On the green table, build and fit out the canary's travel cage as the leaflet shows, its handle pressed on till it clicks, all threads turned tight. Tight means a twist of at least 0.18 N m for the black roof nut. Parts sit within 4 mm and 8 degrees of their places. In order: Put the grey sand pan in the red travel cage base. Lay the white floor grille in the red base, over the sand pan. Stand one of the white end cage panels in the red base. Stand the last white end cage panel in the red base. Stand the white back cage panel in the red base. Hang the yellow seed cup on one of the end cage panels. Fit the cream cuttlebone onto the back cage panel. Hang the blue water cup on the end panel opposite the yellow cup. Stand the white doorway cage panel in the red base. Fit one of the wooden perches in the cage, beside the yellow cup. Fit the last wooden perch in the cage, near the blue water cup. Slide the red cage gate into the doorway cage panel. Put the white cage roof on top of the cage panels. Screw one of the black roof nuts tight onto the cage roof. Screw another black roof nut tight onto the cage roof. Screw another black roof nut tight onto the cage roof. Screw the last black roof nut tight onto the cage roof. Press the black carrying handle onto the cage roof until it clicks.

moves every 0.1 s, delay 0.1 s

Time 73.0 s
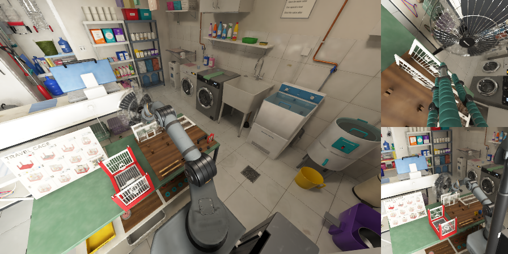C542 R405664454459573554456432558041e467590368

hold
R496504503
R493508507500499500500
R489514511
R488516513
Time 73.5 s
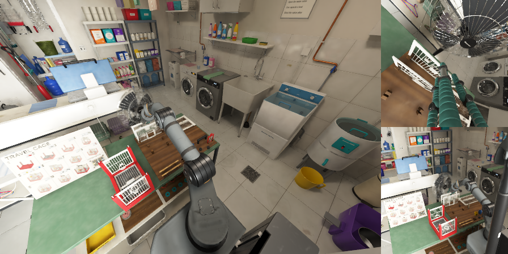C542 R402666456458573554455432558041e465594369

R490514511
R494509508
R497505505
R499503503
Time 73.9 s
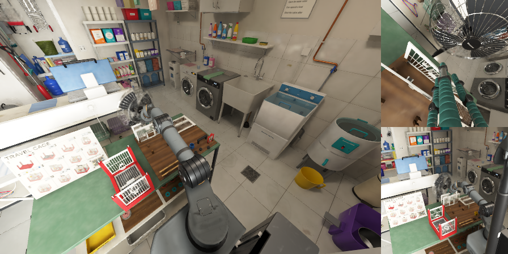C542 R399671460458573554455432558041e461605372

hold
R500501501
hold
R500500500
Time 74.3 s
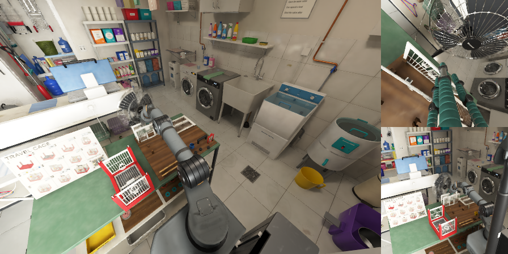C542 R399672461458573554455432558041e460607372

R500500500500500500460
R500500500
hold
hold
hold
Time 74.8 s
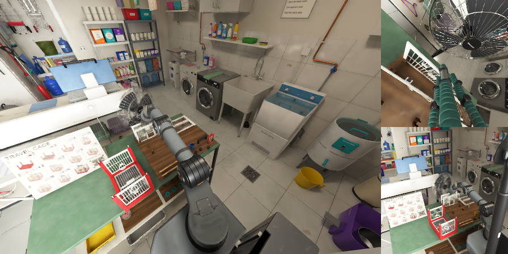C542 R399672461458573554455432558028e460607372

hold
hold
hold
hold
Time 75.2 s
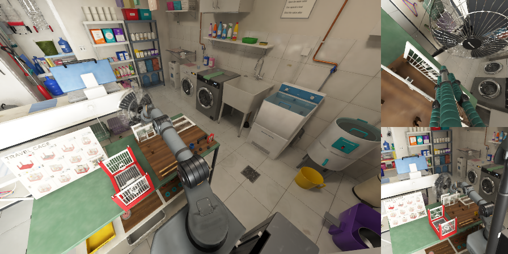C542 R399672461459574553455432558021e460607372

hold
hold
R498491502
R498481502
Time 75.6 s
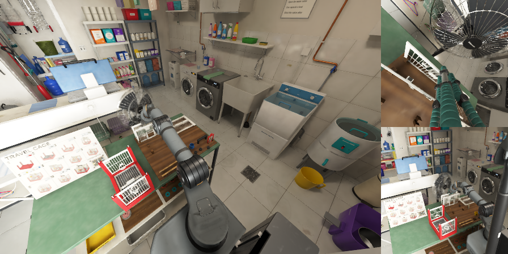C542 R399672460459574553455433559020e460607372

R497465501
R497453500502500502500
R497445497501501503500
R500446491499503502500
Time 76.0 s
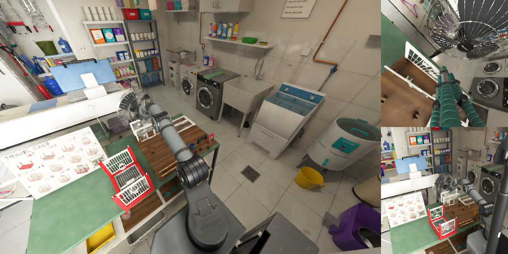C542 R398659460458573554455432558019e460600370

R498446487498503502500
R497448483497504503500
R497454477496506503500
R496461469495508504500
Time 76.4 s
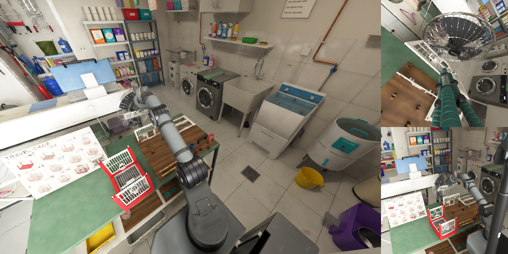C542 R398636455458573554461432562009e461586366

R495471458493510506500
R495479451491512507500
R494484447489512506500e505468468
R493485446489513505500e503475469
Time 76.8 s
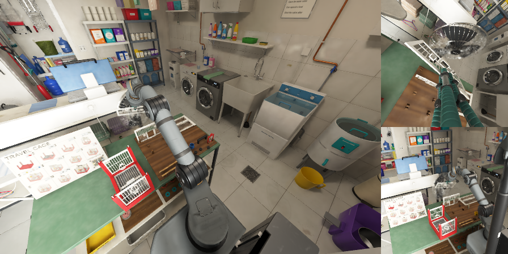C542 R396623439460575553476436573009e463569354

R494486447488514505500e500477470
R494485447488514505500
R494485447488514504500
R494486446488514503500
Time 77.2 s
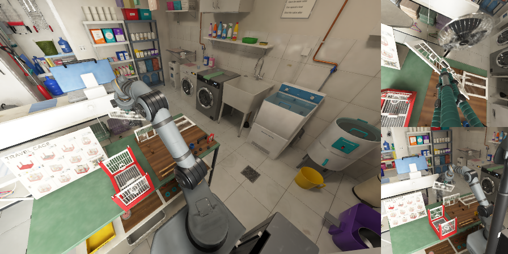C542 R393617416463580548497448585009e464558340

R494486446487514502500
R493486446487515502500
R493490446487516501500
R494494445486516500500
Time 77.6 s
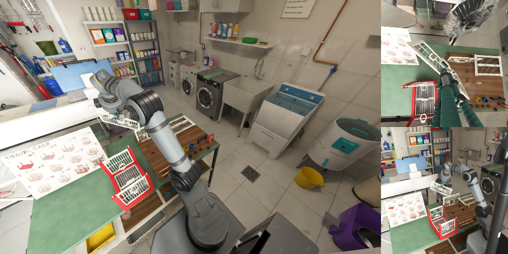C542 R391611393469586540518464592009e461553329

R494498445486516499500
R494502445486517498500
R493504444487517497500
R493506443486517496500
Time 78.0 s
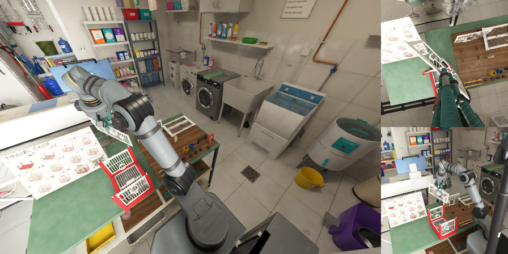C542 R388609370478594528541483590009e455552321

R494507444486517495500
R494509445487517494500
R494511448488517494500
R495513454489515494500
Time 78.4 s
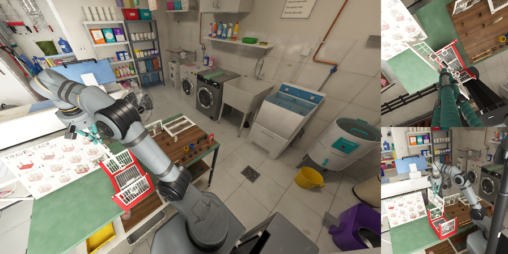C542 R386612346490599513562496579009e446554314

R497513466492511495500
R498510479495507496500
R499506489497503498500
R500503495498501500500
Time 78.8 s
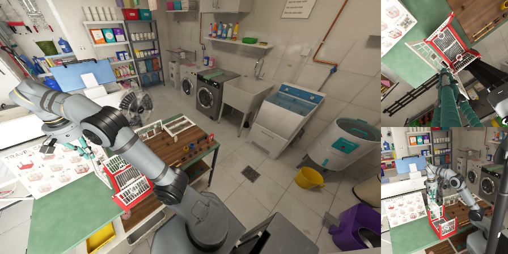C542 R384618330499600502574499567009e439557310

hold
R500500500
R500500500
hold
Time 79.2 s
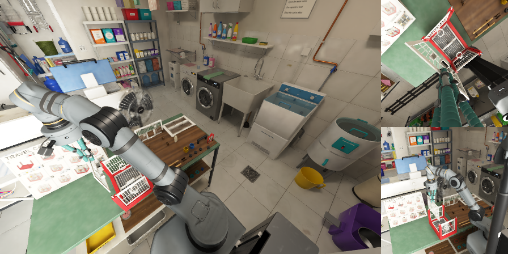C542 R384619329499600500575501566009e439557310

hold
hold
R500507499
R500514499500500499500
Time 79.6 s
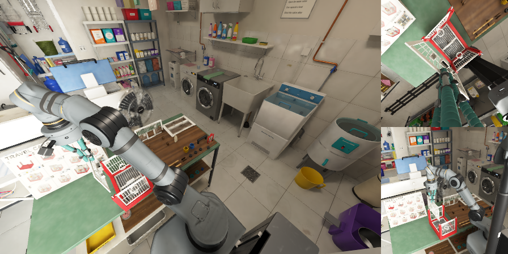C542 R384619329499600500575501566009e439557310

R500517500
R500515500
R501511500
R500505500
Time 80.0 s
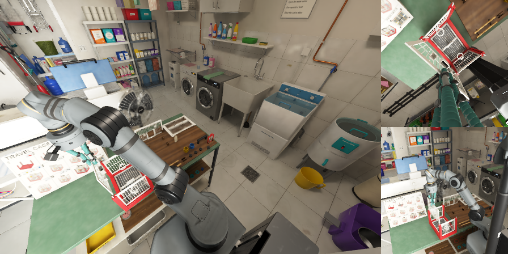C542 R384626329501600500575500566009e440557310

R500501499
hold
hold
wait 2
R500502500
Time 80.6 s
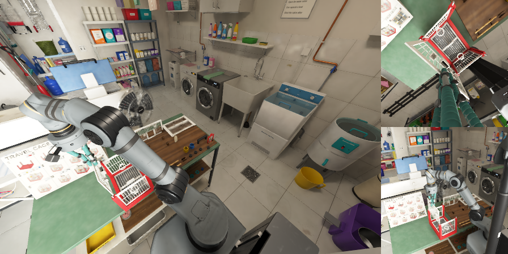C542 R384627329500600500575500566009e440556311

R500505499
R500507499
R500507500
R500506500
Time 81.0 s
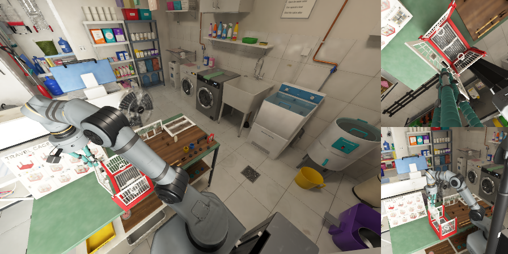C542 R384629328500600500575500566009e440557310

R500504500
hold
hold
hold
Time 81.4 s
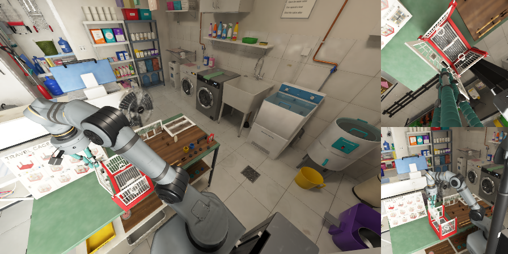C542 R384631328500600500575500566009e440557311

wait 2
R500507500
R500516500
R501527500
R500536500
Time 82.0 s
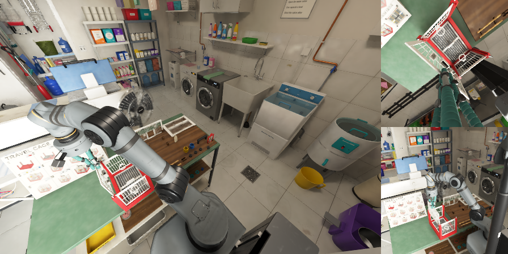C542 R384636329500600500575500566009e440557311

R500540499
R500539499
R500538500
R500536500
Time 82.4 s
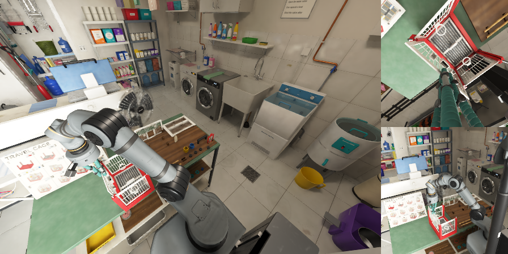C542 R384653329500600500575500566009e437559312

R500529499
R500520499
R500511499
R500506499500500500500
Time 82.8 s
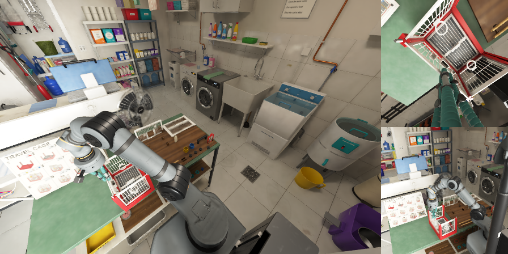C542 R384665329500600500575500566009e434563314

hold
hold
R499501499500500500539
hold
hold
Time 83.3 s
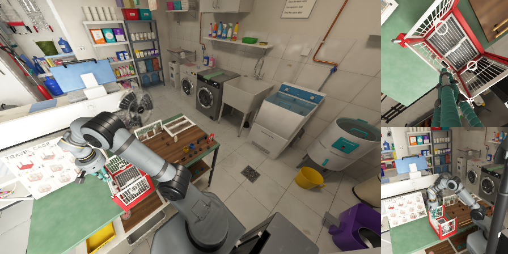C542 R384666329500600500575500566009e433563314

hold
hold
R501500501
hold
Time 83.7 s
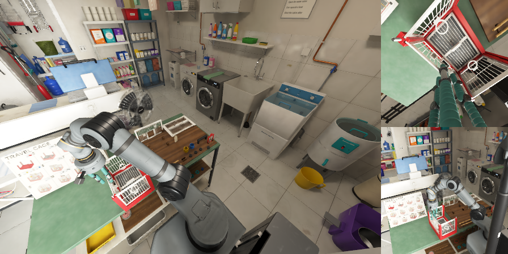C542 R384666328500600500575500566037e433564314

hold
hold
hold
R500492500
R500483500
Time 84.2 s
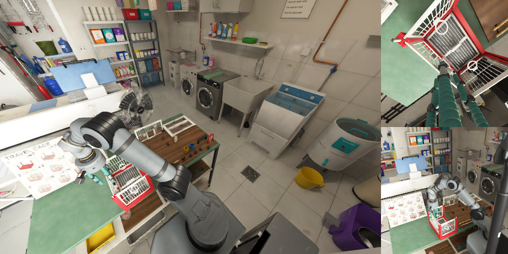C542 R384666328500600500575500566048e433564314

R502471502
R506464504
R515470511500498500500
R525482519500496499500
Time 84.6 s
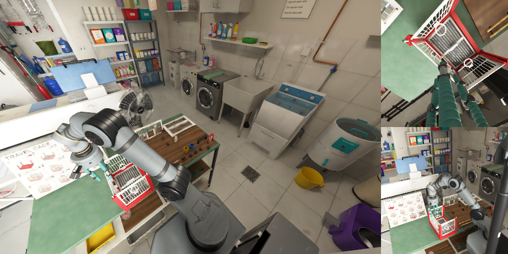C542 R385655329500600500575500566048e438559313

R535492526499495499500
R540497530499495499500
R543500532500495500500
R543500532500495500500
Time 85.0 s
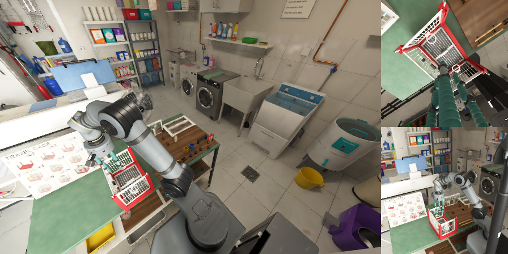C542 R399649340500600499571500571048e449554318

R542500531500494499500
R542500532500494499500
R542502532500495499500
R543504531500495499500
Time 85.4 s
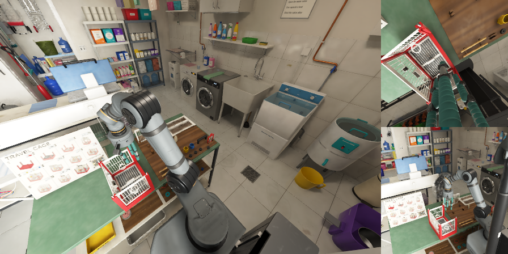C542 R417650354499600500564501577048e462551325

R542509531500495499500
R540515530500495500500
R538521529500495500500
R537523528500495500500
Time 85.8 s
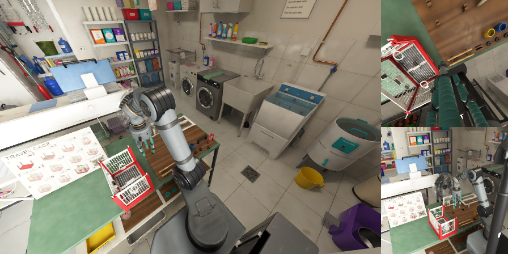C542 R435654367500600499558501582048e472550332

R537524528501495499500
R538524528501495500500
R538524528500496500500
R538524529500496500500
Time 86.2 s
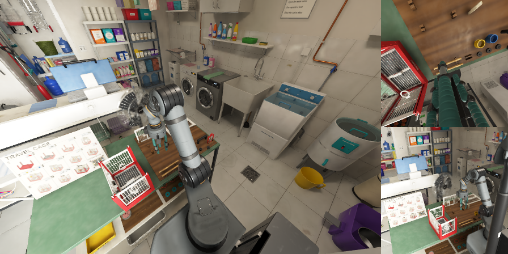C542 R452664379500600499551500586048e479553342

R537524529501495500500
R537524528501495500500
R537524527501495500500
R537523528501495500500
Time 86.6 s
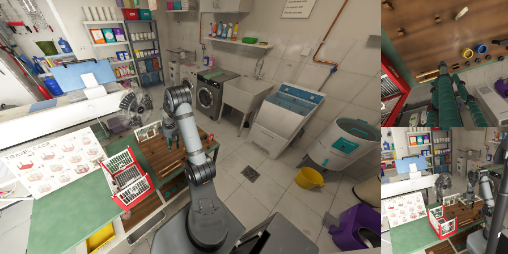C542 R468675391500600499545501589048e486559354

R535522527501496500500
R531520524501496500500
R523515517501497500500
R515510511
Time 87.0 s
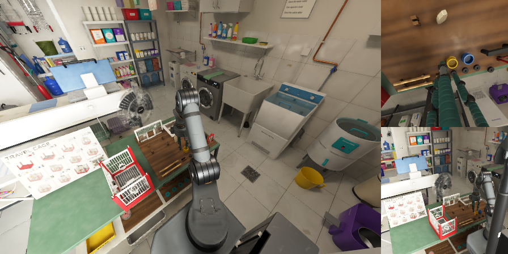C542 R483685403500600499539501592048e494567365

R508505507501499500500
R504502503
R502501501
hold
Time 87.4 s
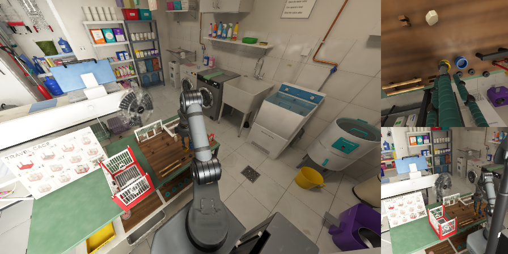C542 R488688406500600500537500593048e497570368

hold
hold
R500506501
R500513502
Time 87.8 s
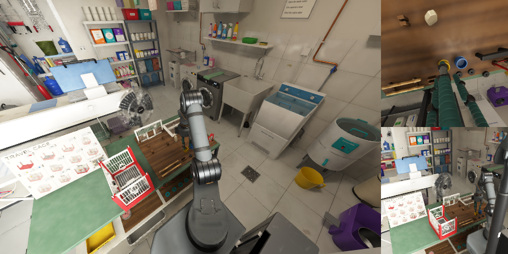C542 R488688406500600500537500593048e498570368

R501520502
R501523502
R500520501500500500500
R500514500
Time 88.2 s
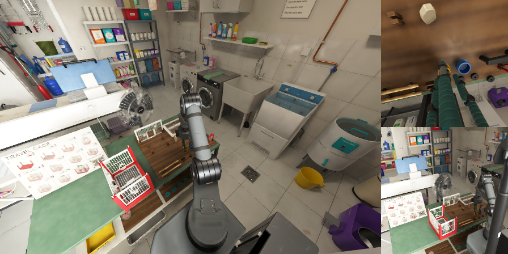C542 R488697407500600500537500593048e497575372

R500509500
R500505500
hold
hold
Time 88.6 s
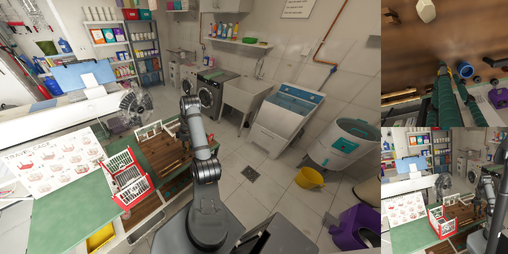C542 R488700407500600500537500593048e496578374

R500500500
hold
R500500500500500500460
R500500500500500500460
R500500500500500500460
R500500500500500500460
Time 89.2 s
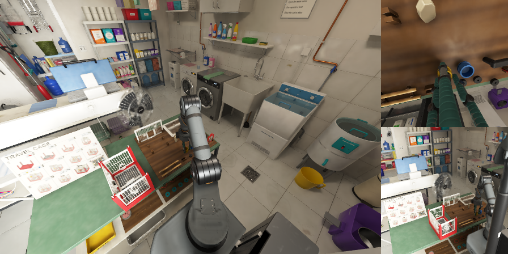C542 R488700407500600500537500593040e496578374

R500500500500500500490
R500500500500500500490
R500500500500500500490
hold
